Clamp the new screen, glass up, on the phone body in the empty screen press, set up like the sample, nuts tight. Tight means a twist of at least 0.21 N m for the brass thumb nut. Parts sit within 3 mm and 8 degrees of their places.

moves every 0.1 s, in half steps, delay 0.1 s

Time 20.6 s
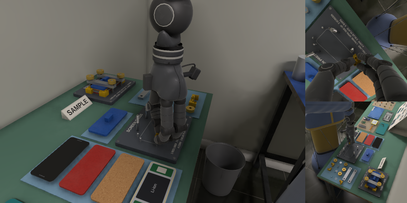C530 R510577343500600497542498409003t500486676i515512678m485512678e570440419

R497504502490498500500
R497504500
R498506497497498500500
R499508496
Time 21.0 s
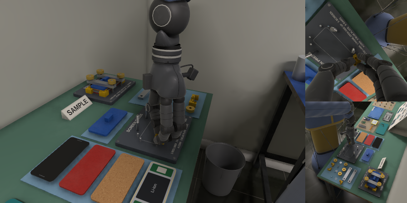C530 R510578343500600493543493410003t500486676i515512678m485512678e572442422

R498510497
R499510498
R499510498
R500508497
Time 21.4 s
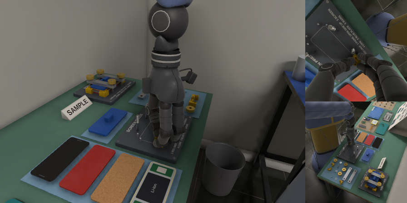C530 R510580343500600493543493410003t500486676i515512678m485512678e571445423

R500508497t500512495m500486494
R500506497
hold
R499498498
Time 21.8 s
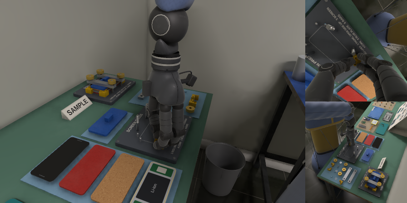C530 R510581343500600493543493410003t500486676i515512678m485512678e571446423

hold
R500500497
hold
hold
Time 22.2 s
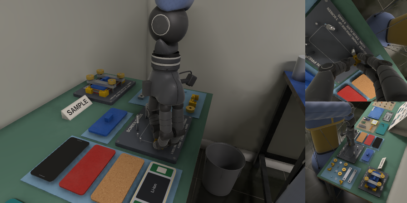C530 R510581343500600493543493410003t500486676i515512678m485512678e571446423

hold
Rt500506497i500495498m500493497
Rt500499500i500499500m500499500
Rt500499500i500502500m500502500
R499498498t500498500i500503500m500503500
R500490500t500497500i500504500m500504500
R500478500t500495500i500505500m500506500
R502462499t500495500i500505500
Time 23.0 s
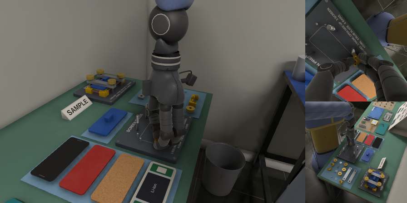C530 R510580343500600493543493410010t500483676i515515678m485515678e572444423

R501448502t500498500i500503500m500503500
R505436511
R513432528502500499500e557452501
R528448556504500499500e575462513
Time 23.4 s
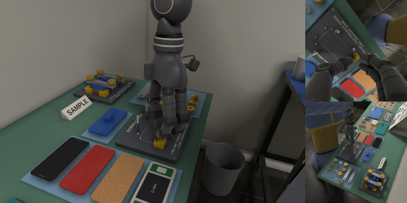C530 R511569345500600493543493410017t500480676i515519678m485519678e581436423

R541474581e593482527
R550502597503500500500e600502537
R553516605504500499500e595514538
R554522607e594520536
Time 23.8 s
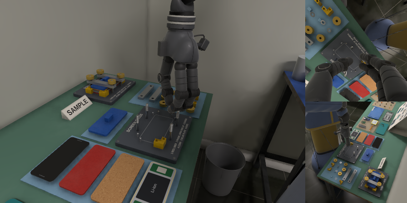C530 R519564361500600495543495410017t500480676i515519678m485519678e596433427

R553522605504498499500e595520530
R554522604507498500500e592520525
R553522602e586522520
R547520594504500499500e579522518
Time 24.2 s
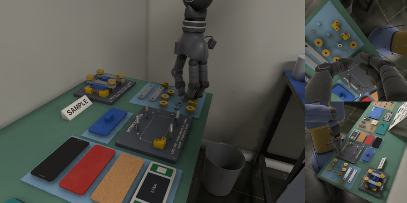C530 R532570387500600498544498410017t500480676i515519678m485519678e621439435

R540518584504500499500e569520515
R534516569e556518509
R528516556504500499500
R521516539
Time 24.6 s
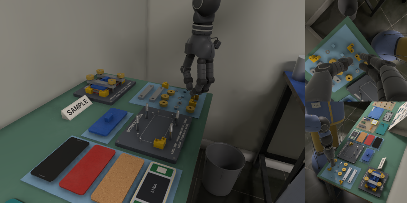C530 R541574404500600499544499410017t500480676i515519678m485519678e634442437

R513518522
R504510509
hold
hold
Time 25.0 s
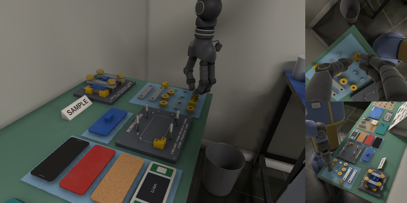C530 R544578409500600500544500410017t500480676i515519678m485519678e636445438

R500498497
Rt500495500i500504500m500504500
R504498499t500494500i500506500m500506500
R508500501
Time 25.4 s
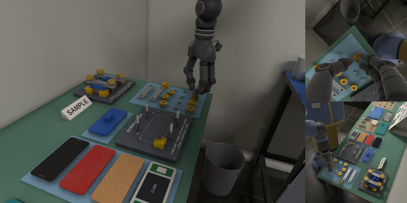C530 R544578409500600500544500410020t500478676i515521678m485521678e636445438

R507506500
R503514498
R500518497
R499518498
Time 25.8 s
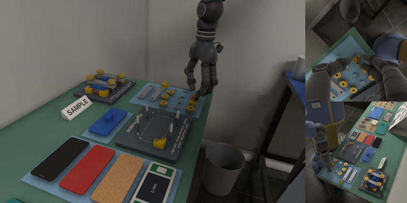C530 R545580410500600500544500410028t500474676i515525678m485525678e637447439

R499514498
R498510497
R497504495
R495498496
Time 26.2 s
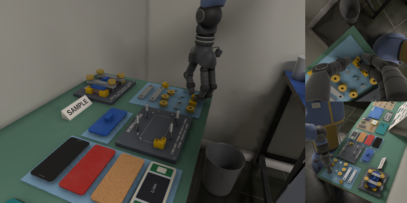C530 R545583410500600500544500410028t500474676i515525678m485525678e636449440

R494496495
Re497496500
R498498497
hold
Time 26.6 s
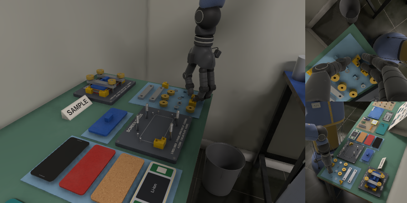C530 R544583409500600500544500410028t500474676i515525678m485525678e634448439

hold
hold
Rt500504500i500495500m500495500
hold
Rt500504500m500495500
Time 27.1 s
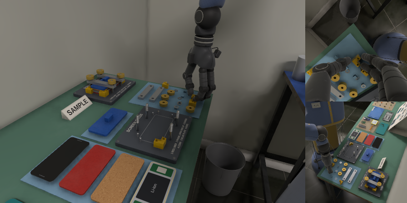C530 R544583409500600500544500410023t500476676i515522678m485522678e634448439

Rt500499500i500495500m500499500
Rt500499500i500495500
Ri500495500
Rt500506498i500498499m500495498
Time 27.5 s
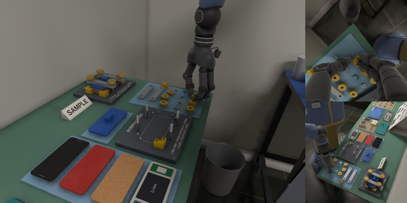C530 R544583409500600500544500410022t500475677i515518678m485521679e635448439

Rt500511496i500496497m500492497
R498492497t500508497i500498498m500494498
R498482497t500508498i500496498m500494498
R499470496500502500500t500508498i500494499m500492498
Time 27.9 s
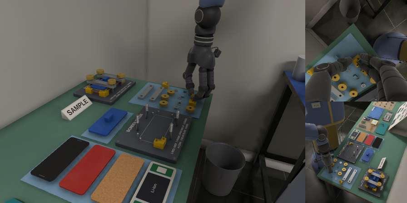C530 R544582409500600500544500410019t500478676i515519677m485520678e635447439

R498458494500506500500t500509497i500493498
R489456481500524500500t500510497m500491497
R477464460502552499500e475482493
R468478444502572499500t500511496i500493497m500490496e455490495
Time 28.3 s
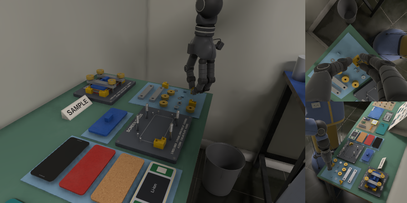C530 R542575407500600500532500405018t500478676i515518678m485520678e636444438

R464492439500578500500t500512496i500491497m500489497e450502499
R465502441497580500500t500514495m500488496e451512503
R467506443497580500500i500491497e448516503
R467506443500578500500e445516502
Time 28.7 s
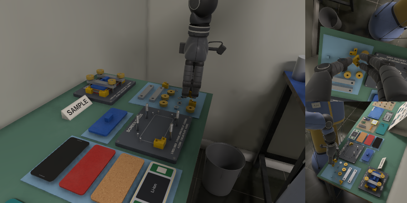C530 R534574393500600500468500405018t500479676i515518678m485520678e621443437

R467508440500580500500e441518500
R465508441500580500500e440518499
R467506443500576500500e444516498
R470506448500564500500e449516497
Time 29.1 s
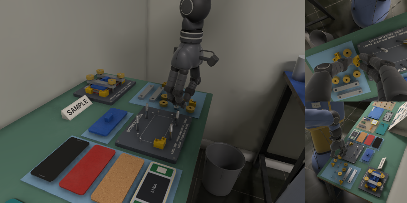C530 R528576383500600501426501433018t500479676i515518678m485520678e611445436

R475504454500548500500e456516497
R480502465498528501500e469510495
R487502478498512501500e483506497
R494500487e496504501
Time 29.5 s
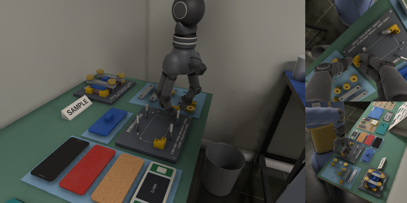C530 R523577374500600500409500459018t500479676i515518678m485520678e599446434

Re502506503
hold
hold
hold
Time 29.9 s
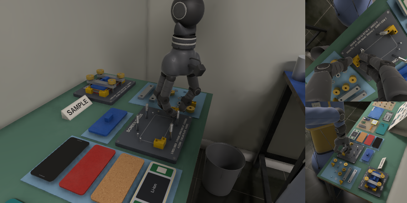C530 R522577373500600500409500459018t500479676i515518678m485520678e599447435

R500500497501498502500
R500502497502496503500
R501502494501496504500
R501502494
R500504497
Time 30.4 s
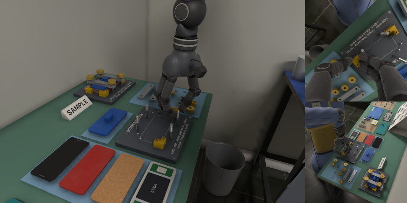C530 R522578373498600501410498457018t500479676i515518678m485520678e600447435

R499508496
R499508496
R500508497
R499508498
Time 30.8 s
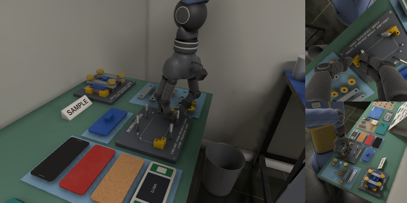C530 R523580373498600500410498457018t500479676i515518678m485520678e599449436

R499508498
R499506498
R500504497
hold
